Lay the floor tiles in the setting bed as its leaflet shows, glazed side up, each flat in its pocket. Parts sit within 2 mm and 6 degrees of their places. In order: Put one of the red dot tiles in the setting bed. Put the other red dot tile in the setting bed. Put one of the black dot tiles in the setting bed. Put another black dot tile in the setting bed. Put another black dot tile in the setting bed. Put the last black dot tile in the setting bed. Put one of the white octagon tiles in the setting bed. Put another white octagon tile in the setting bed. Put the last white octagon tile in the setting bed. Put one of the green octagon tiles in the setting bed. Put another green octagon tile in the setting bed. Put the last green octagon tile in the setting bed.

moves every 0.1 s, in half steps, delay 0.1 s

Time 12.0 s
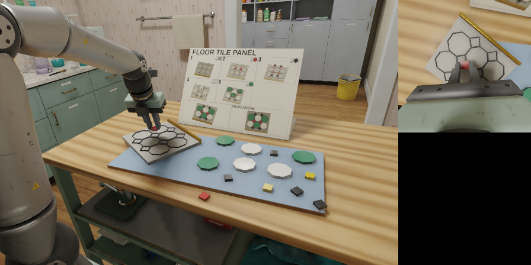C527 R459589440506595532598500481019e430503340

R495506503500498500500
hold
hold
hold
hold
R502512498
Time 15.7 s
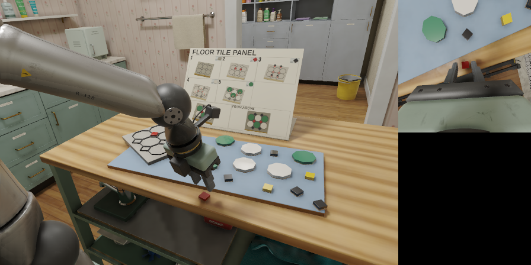C527 R500594369521595524575500433032e410504324

hold
hold
R500500500
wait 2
R500516502500494500500
R500530502500490500500
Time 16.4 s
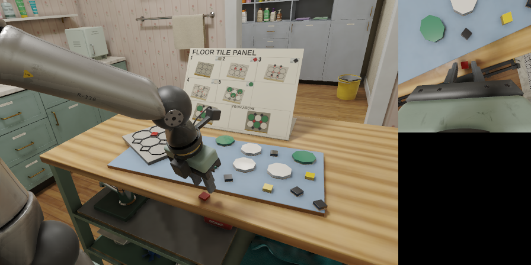C527 R500595369521595524575500434032e410504324

R502528502500492500500
R500518500
R500512500
R500506500
hold
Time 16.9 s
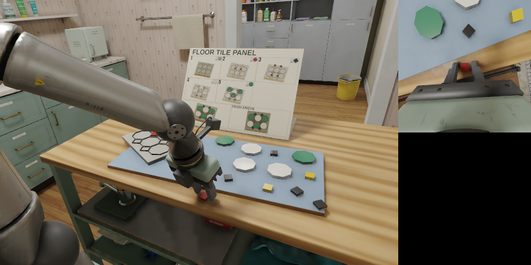C527 R500601369520595525578500437032e414503325

hold
R500500500500500500468
hold
hold
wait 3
R500488500
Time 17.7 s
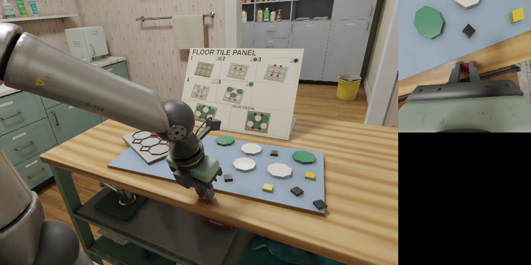C527 R500601369520595525578500437019e414503325

R498476502
R495462509500498500500
R489452523500494500500e476504498
R475448549500488500500
R461454575500482500500
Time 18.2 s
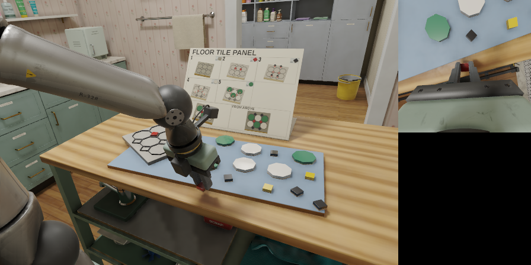C527 R499593371520595525579500439019e410504324

R452464590500478500500
R449476596502478502500
R449486598502478502500
R449494600502476500500
R447500599502476500500
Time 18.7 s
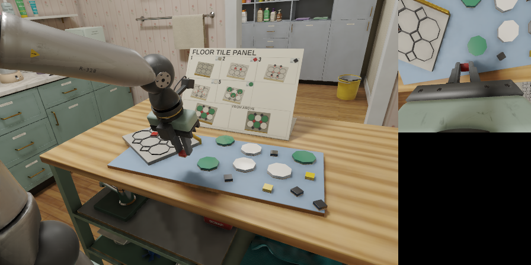C527 R486584395514595528589500455019e410504324

R447504597500476500500
R449508598500476500500
R452514594502478500500
R458520577502482500500
R469522560502486500500
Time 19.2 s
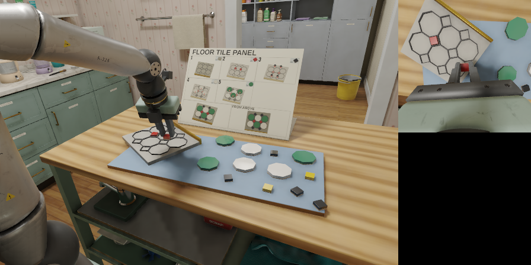C527 R472586422507595531597500476019e421502331

R483520536502490500500
R492514515
R495508503
hold
hold
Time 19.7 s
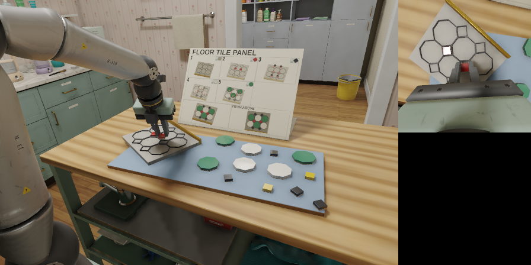C527 R467591431505595532599500484019e427503336

hold
hold
R500510500498500500500
R500522500
R500522500
R500514498
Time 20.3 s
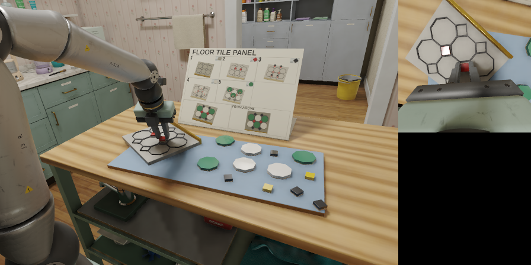C527 R467594431505595531599500484019e428503337

R502506500
R502504500500500500510
R500502500500500500506
hold
hold
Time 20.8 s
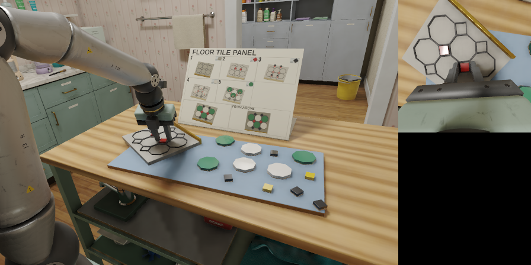C527 R467595431505595531599500484025e428503337

hold
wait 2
R500488500
R504476499500500500507
R521470495
R542472488500502500500
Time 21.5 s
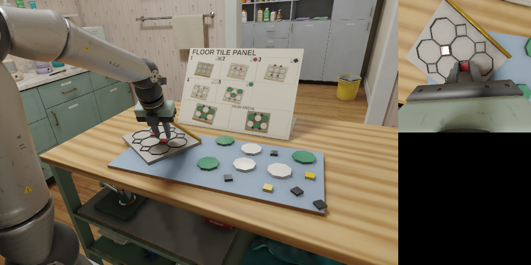C527 R468592430505595531599500484032e427503337

R572474480502504500500
R595480476502504500500
R605488473502504500500
R605492471
R607494471502504498500
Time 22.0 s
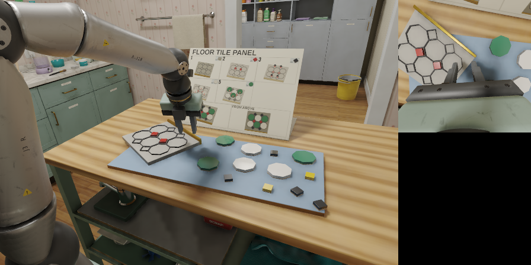C527 R491586424506594533598501481032e432503338

R607498471
R608500470500504498500
R607502471502506500500e561512509
R605504471
R607506471502504498500
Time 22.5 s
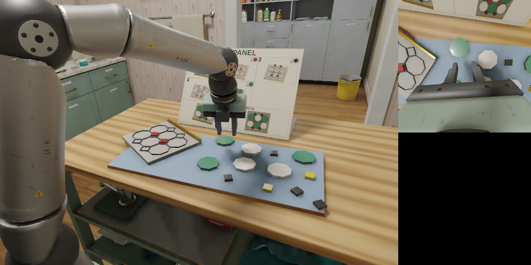C527 R520586416507594534597501477032e446506342

R605510473502504498500
R603514473502504498500
R586518476500504498500
R565518483
R538516489
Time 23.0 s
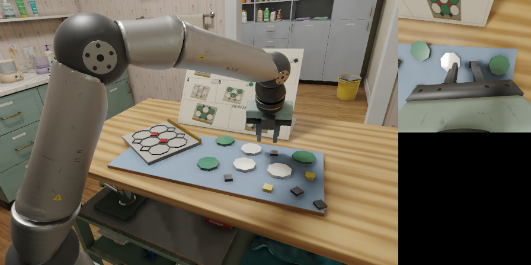C527 R547589409509594534597500474032e465512344

R519514495502502500500
R506506499
hold
R498500500
hold
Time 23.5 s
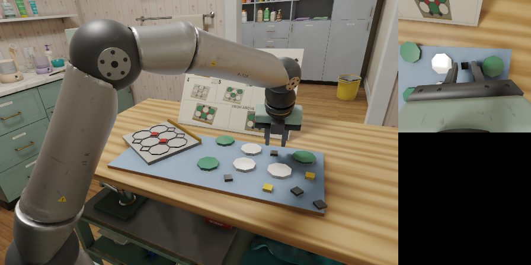C527 R551592408509593535596501473032e469514345

hold
R500516500
R498530502
R500530502
R500520500
R500512500
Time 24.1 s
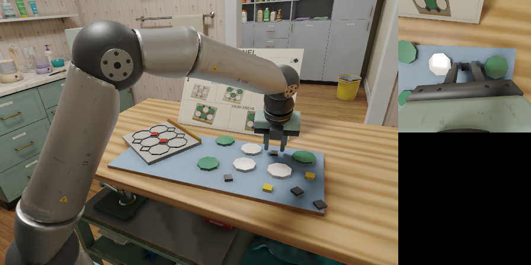C527 R550596409509593535596501473032e470515345

hold
R500502500
hold
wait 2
R500500500498500500468
hold
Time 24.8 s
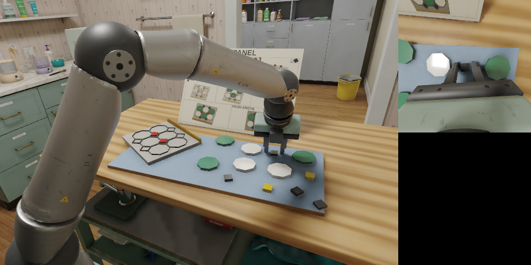C527 R551598409509593535596501473032e470515345

hold
hold
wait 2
R500488500
R498474502
R487464506
